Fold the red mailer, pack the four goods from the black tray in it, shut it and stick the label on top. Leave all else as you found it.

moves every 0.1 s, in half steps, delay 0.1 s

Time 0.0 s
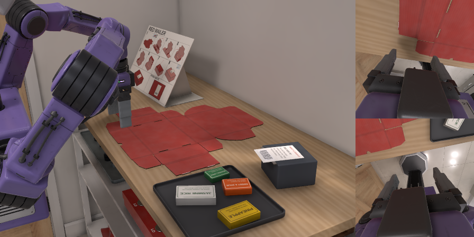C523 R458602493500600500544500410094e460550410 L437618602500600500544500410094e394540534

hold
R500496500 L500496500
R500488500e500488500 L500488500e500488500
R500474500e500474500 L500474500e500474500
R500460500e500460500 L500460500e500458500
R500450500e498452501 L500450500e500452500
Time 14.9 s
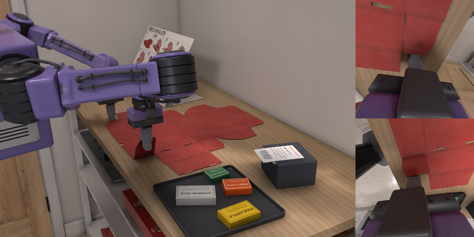C523 R472637520500600499590501544000e497557442 L432649600500600501410500456000e357559608

R463524572e479522579
R471542558
R481548538
R489544523 L501500497
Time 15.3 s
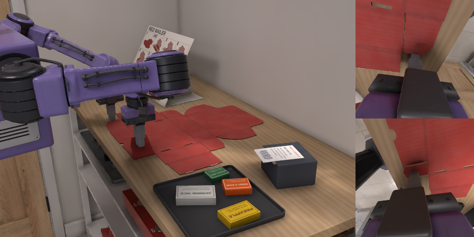C523 R466642533499600499590501544000e493561457 L433649600500600500410500456000e357559608

R495534510 L504500492
R497524503 L506498487
R500514500 L507488485e500500500
L509478482e500500500
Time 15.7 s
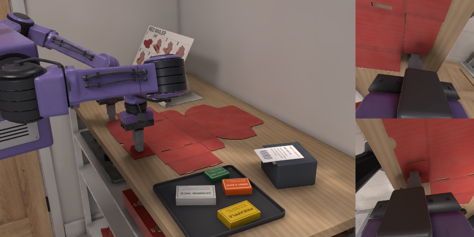C523 R465646535500600500590500544000e492564460 L433649600500600501410501456000e357558608

L512470479
L514464474
L518460466
L522460454
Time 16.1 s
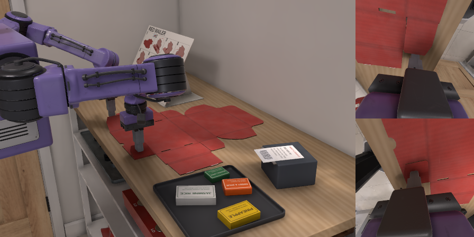C523 R465646535500600500590500544000e492564460 L433642598500600502410501455000e357557607

L533470436
L540482425
L545498417e564492495
L544510419e567496492
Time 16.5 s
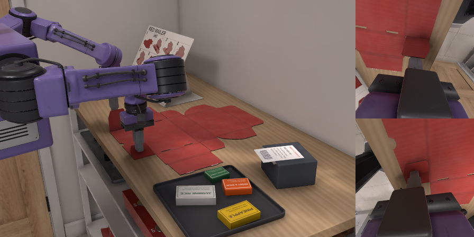C523 R465646535500600501590500544000e492564460 L439637586500600501410501456000e361554607

L537526430e563504491
L529538443e554514492
L519546464e540518495
Re498508505 L514546478
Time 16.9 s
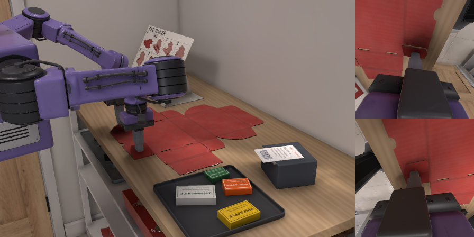C523 R465646535499600501590500544000e492564460 L445641574500600501410500456000e373554606

L506538492
L504528499
hold
hold
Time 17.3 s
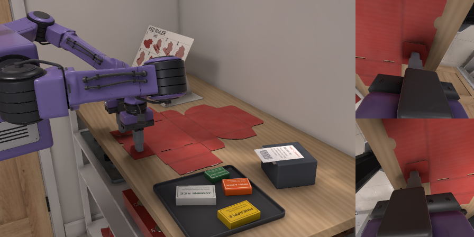C523 R465646535500600501590500544000e492565460 L446647572501600501410501456000e377558605

hold
R478514503 L480512505
R458514506 L458512508
R441514507 L442512509
R441514507e486506528 L442512509
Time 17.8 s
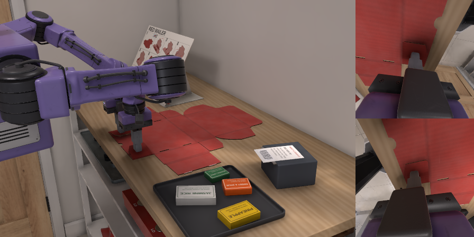C523 R462646535500600501590500544000e491564462 L444647572501600501410501456000e374558606

R460514505e489514518 L460512507
R481508500 L480508505499500503500
R502482489 L491480511
R515450476 L491448524
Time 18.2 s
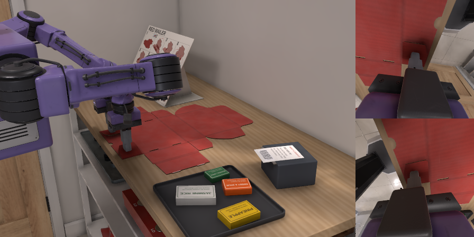C523 R455646536500600501590500544000e490564465 L437647573501600500410501456000e368557607

R530412458e525444445 L486408545e441470501
R540394444e528440427 L481392562e430474499
R564404434e528448408 L489404586e440484497
R591428437e523464406 L507430606
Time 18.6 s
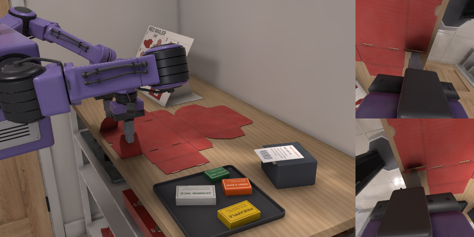C523 R459634530500600500590500544000e493556456 L434634580501600500410501456000e359553607

R617464452e518490416 L533468622
R633492469e513508432 L555494625
R640518490e508524461 L576520616
R637532506e504532492 L588532603
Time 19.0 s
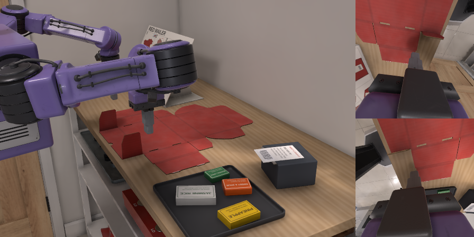C523 R478625521499600500590500544000e497553441 L439625600500600499410500456000e357551607

R634542520e501540515 L599542591
R629550530e498542532 L603550583
R617558534 L599558572
R603564535 L590566560
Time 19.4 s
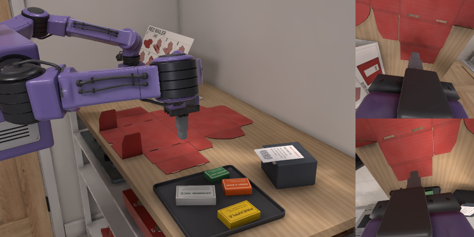C523 R502632523499600500590501544000e497560441 L456632618500600499410499456000e376555605

R574564530 L569564540
R546556524 L548556524
R520536514 L524536509
hold
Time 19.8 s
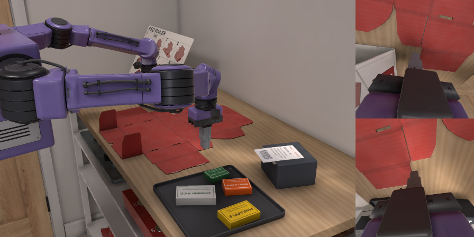C523 R518643528498600499590502544000e495567451 L469643627499600499410499456000e394564598

hold
hold
R500500500
hold
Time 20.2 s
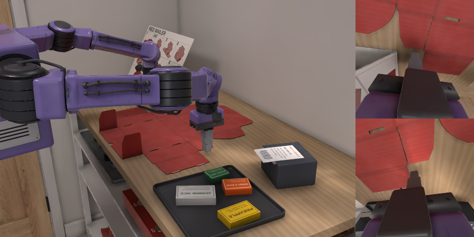C523 R518645529499600500590501544000e494568452 L470645627500600500410500456000e396565597

hold
R501500508500498500500e497510510 L497502503500498500500
R503502516497496499500 L496506506503496501500
R503510516490496495500 L496514506510496505500
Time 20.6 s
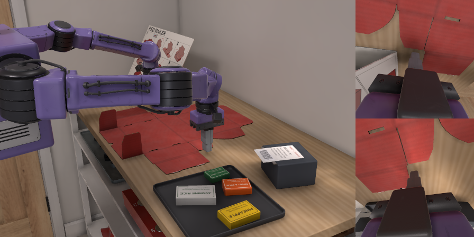C523 R519645530499600500590501544000e494568452 L470645627500600500410500456000e396565597

R501520510482498489500 L498522501520498510500
R499524504476500487500 L501524497524500513500
R498522505479500488500 L502520495521500512500
R496512506487500492500 L506512492513500506500
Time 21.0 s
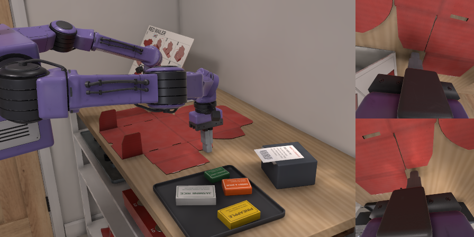C523 R519648532504599490589501546000e491570461 L470648627495599510411500454000e398565595

R494510513 L508510487e507510496
R489512518497500499500 L511512482503500501500
R487510524497500499500 L512510479501500502500
R489506518496500499500 L511506483501500504500
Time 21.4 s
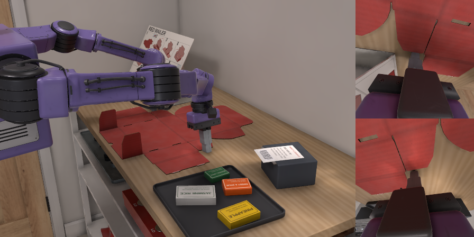C523 R519648533509598484589500546000e488570466 L470648626492598517411501454000e400566594

R491500516496500501500 L509500489501502504500
R491494516496500499500 L509494489503502503500
R491486516492500496500 L508486487508502504500
R488478515489498493500 L509478484513500506500
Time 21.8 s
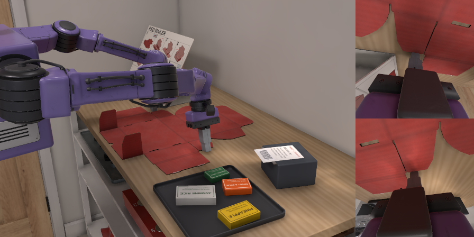C523 R518648533510597479589500545000e486570469 L471648626489597521411500454000e401565593

R488472515487500494500 L510472480513500508500
R487468517485500493500 L511470477515500507500
R488470519483500493500 L511472477515502507500
R488480519490498495500 L510482480510502505500
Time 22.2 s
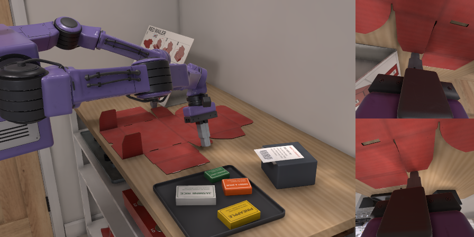C523 R518644534515594470589500546000e482569476 L471644626484594530411500454000e404561591

R488494515497500499500
hold
R491504511
hold
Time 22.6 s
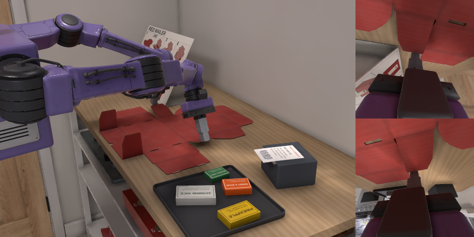C523 R518640535520590462589500545000e479569480 L471640625481590539411501454000e405559590

hold
R497514503517498511500e529500462 L504516494480500492500
R501524496529498517500 L501526502468500486500
R502534489539500522500 L496534508459500480500
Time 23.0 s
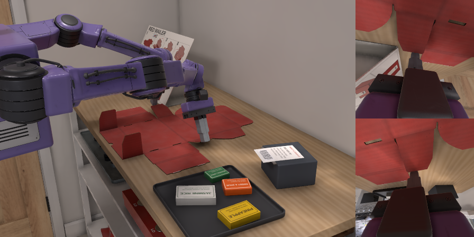C523 R518641535519591463589500545000e480568479 L471641625482591537411501454000e405560590

R504532488541500522500 L495534510459500480500
R503530490539500521500 L496530508461500479500
R501524496536500519500 L498526505466500480500
R494518508526500514500 L501516497473500484500
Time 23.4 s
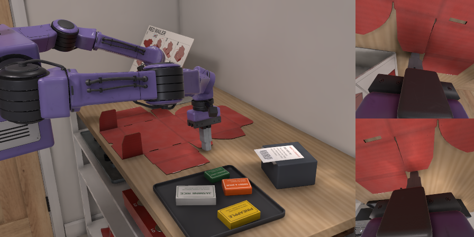C523 R519647533505599489589500546000e490569463 L470647626494599510411500454000e399564595

R491506518518500509500 L502508495484500491500
R489492518
R491478516e501498502 L502502495
R489466518
